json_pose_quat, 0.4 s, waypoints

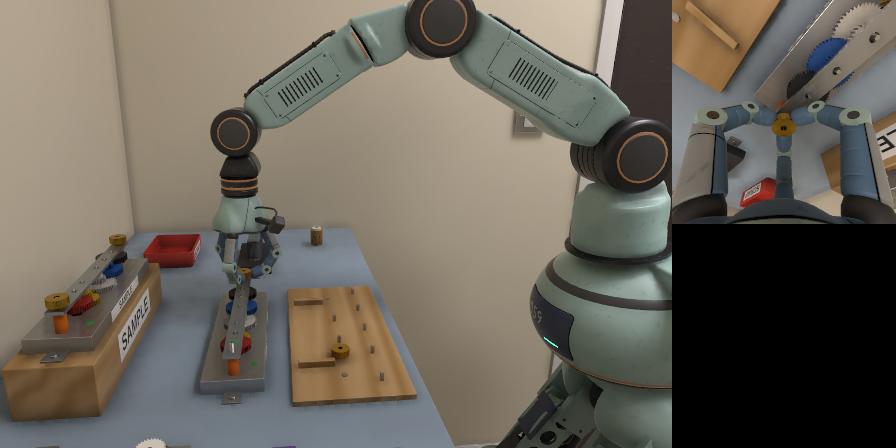R 605 -16 903, 0 0 -100, 97 25 0, 19, tips 0 -18 132, 15 8 132, -15 9 132. Base. Camera 507 792 1236, -7 -96 -28, -100 7 1
{"arm": {"position": [0.605, -0.016, 0.903], "rotation": [0.000, 0.612, 0.791, 0.001], "gripper": 0.019, "thumb": [0.000, -0.018, 0.132], "index": [0.015, 0.008, 0.132], "middle": [-0.015, 0.009, 0.132]}, "base": [0.000, 0.000, 0.000]}

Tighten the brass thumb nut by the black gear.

{"arm": {"position": [0.605, -0.016, 0.904], "rotation": [0.000, 0.895, 0.445, 0.001], "gripper": 0.004, "thumb": [0.000, -0.013, 0.129], "index": [0.007, 0.003, 0.126], "middle": [-0.007, 0.004, 0.127]}}
